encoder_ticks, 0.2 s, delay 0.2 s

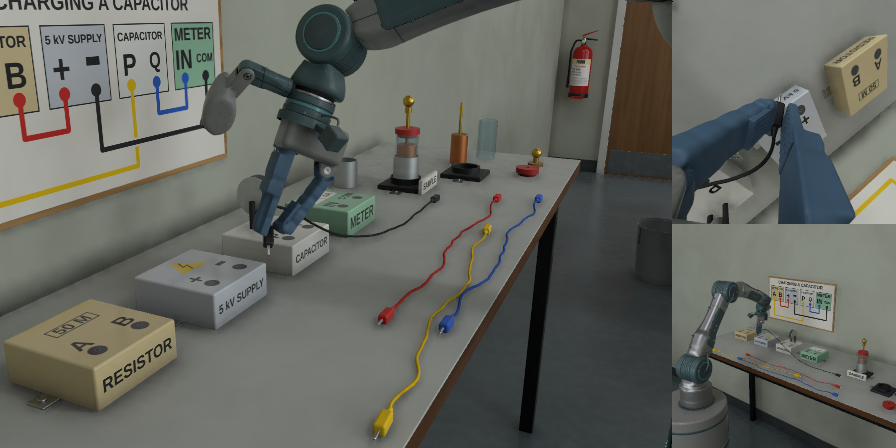R joints -30 33 79 23 54 46, 582 415 973, 7 41 -91, 43 81 40, 10. Torso joints 57. Base. Camera -41 943 1237, 66 -69 -31, -72 -69 1
1702,2422,2944,2309,2663,2569,10,57,0,0,2048

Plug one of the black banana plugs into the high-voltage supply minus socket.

1669,2394,2956,2172,2588,2527,0,57,0,0,2048
